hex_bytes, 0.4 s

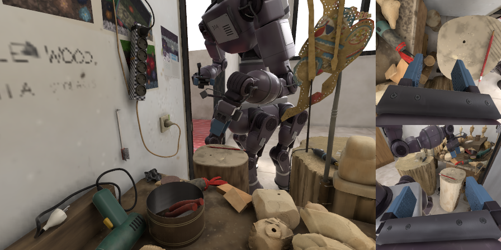R 104 67 1224, 24 7 -97, -96 -10 -25, 94. L 99 206 666, -42 91 5, 44 15 89, 56. Camera 342, -1 26 96, 100 6 0

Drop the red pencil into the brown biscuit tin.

80080080080080080000078EC848FC75B9496CD683
